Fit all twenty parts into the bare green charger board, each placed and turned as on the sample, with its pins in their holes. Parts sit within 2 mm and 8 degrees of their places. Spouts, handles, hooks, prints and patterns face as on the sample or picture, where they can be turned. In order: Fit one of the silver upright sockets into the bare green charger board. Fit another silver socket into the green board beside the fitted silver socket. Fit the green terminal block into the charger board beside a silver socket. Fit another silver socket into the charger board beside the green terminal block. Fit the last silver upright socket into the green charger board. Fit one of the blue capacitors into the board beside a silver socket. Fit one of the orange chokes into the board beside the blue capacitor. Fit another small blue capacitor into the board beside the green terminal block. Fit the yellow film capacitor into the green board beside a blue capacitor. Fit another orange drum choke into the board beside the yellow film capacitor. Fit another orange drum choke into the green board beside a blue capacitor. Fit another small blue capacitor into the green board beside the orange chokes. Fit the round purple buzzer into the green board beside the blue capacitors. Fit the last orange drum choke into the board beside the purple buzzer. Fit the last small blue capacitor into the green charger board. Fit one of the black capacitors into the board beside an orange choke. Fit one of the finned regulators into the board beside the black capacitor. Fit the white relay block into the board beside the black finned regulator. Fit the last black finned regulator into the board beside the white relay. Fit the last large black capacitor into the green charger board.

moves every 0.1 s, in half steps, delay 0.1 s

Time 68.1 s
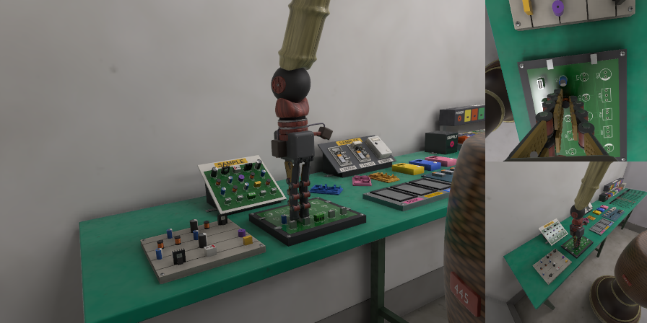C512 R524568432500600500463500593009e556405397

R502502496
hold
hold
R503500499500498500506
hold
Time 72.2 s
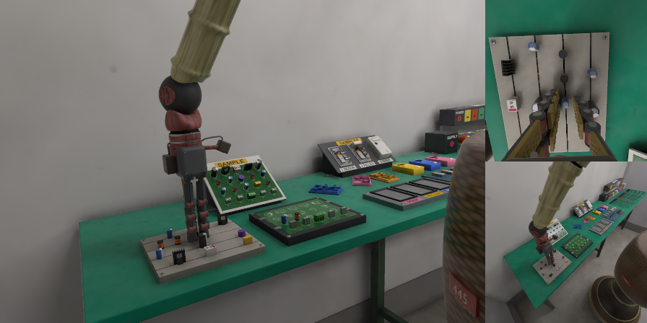C512 R468569418500600500456500590021e528419386

R501496498500500500486
hold
hold
hold
hold
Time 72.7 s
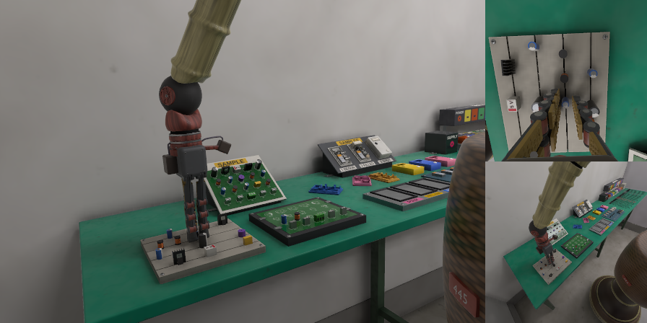C512 R468569418500600500456501590016e528419386

hold
hold
hold
hold
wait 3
R502482496
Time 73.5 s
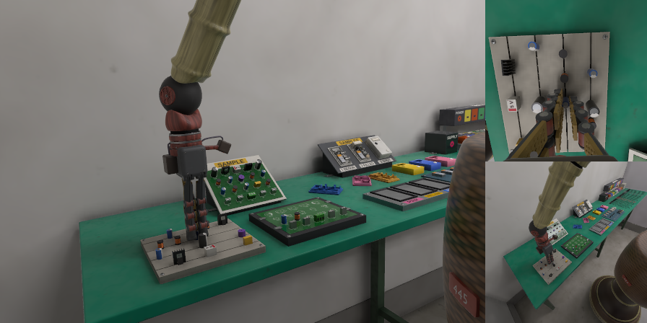C512 R468569418500600500456501590009e528419386

R504466497502502501500
R511452501502514501500
R525450503500532500500
R544460510500560500500
R562476515500584500500
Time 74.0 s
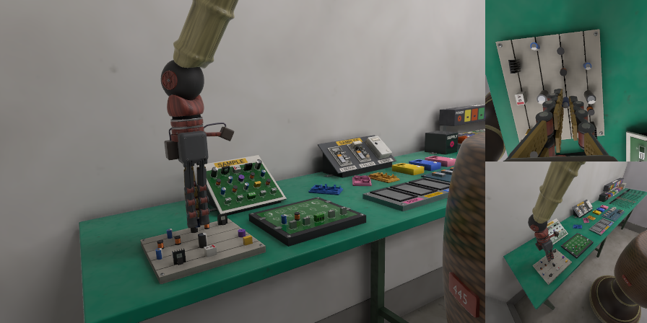C512 R471561419500600500466500594009e532413384

R570488517498594499500
R570492517499596497500
R570496517501598498500
R568496516501598498500
R571498515500598500500
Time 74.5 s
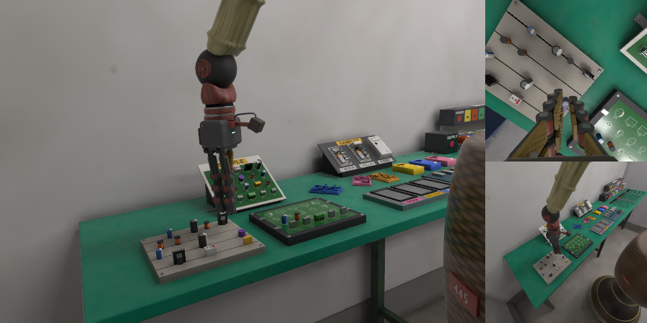C512 R488558424500600500549500587009e542406387

R570496517500598500500
R572496517501596498500
R570496517501596498500
R570496517501598498500
R570496517500598500500
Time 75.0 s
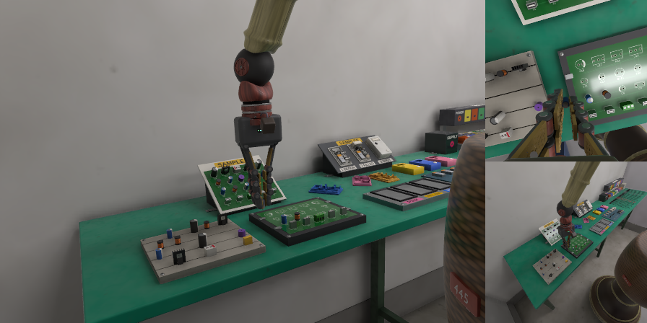C512 R507558429500600500599500515009e551402390

R571498515500596500500
R571500515501596498500
R568506516501598498500
R564514516501592498500
R548524510501568498500
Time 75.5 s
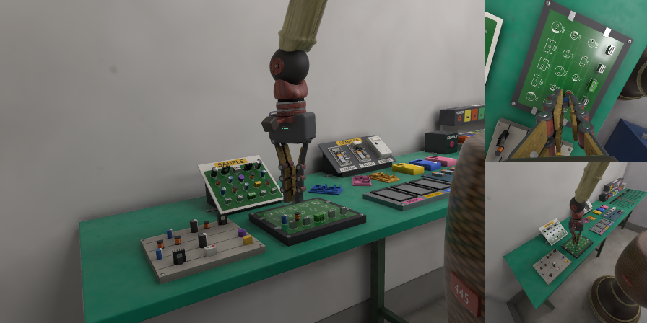C512 R525559434500600500572500431009e561399394

R529530505501540498500
R511524501500516500500
R503514499
hold
hold
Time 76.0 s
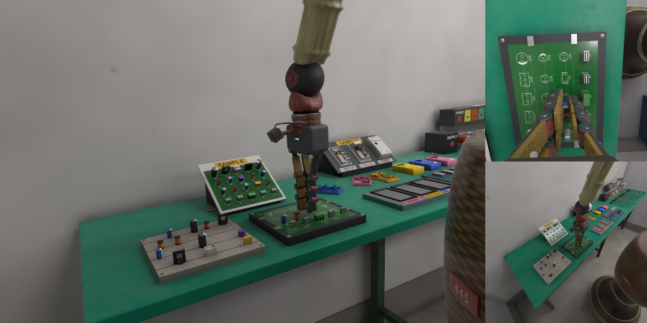C512 R532565436500600499544499410009e562403399

hold
hold
R501498498
R501500498
R503502499500502500500
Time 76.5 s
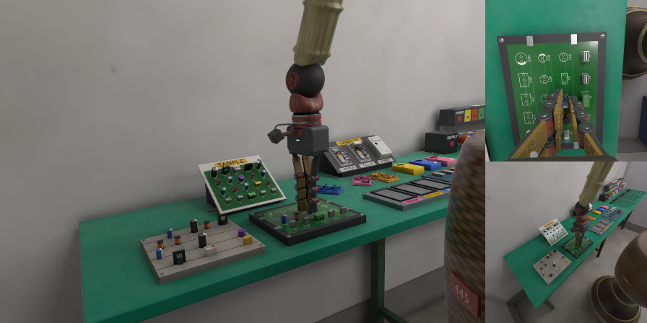C512 R532566436500600500545500410009e562403399

R503504499
R503504499
R502504496
R502506496
hold
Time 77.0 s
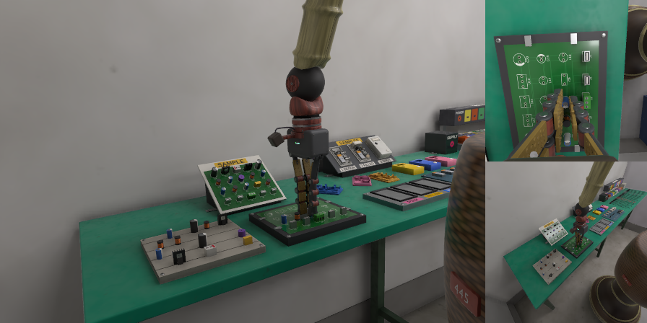C512 R532568436500600500544500410009e561404400

hold
R503500499500500500506
hold
hold
hold
hold
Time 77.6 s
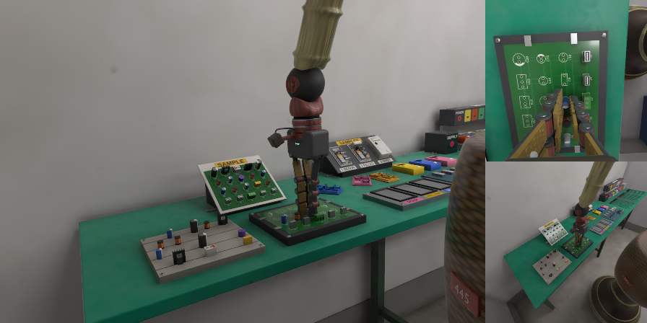C512 R532568436500600500544499410012e561405400

R502496496
R502496496
hold
hold
R501484498
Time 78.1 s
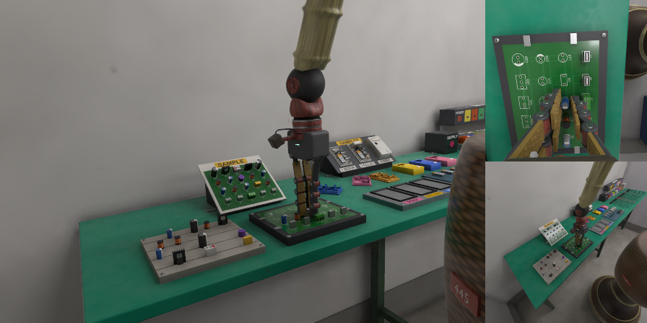C512 R532568436500600500544500410015e561405400

R501468498
R496452494
R488448488500500500503
R463458471
R439474452
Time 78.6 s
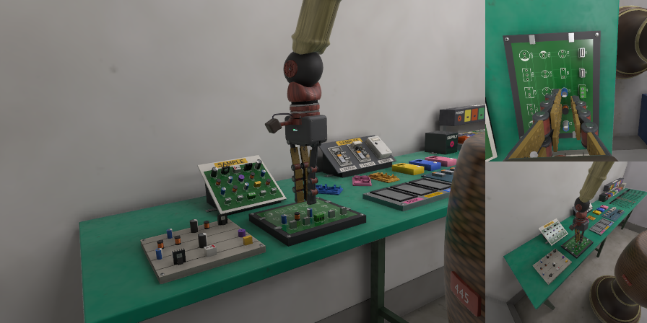C512 R530559434500600500544500410015e563399395

R423488440
R415494436
R416498434
R418502435
R426512441
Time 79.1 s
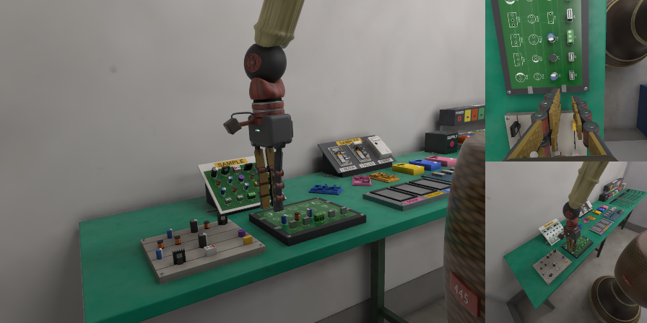C512 R509557418501600500544500410018e553398385

R437522451
R459530466
R477532480
R493524492
R499512497
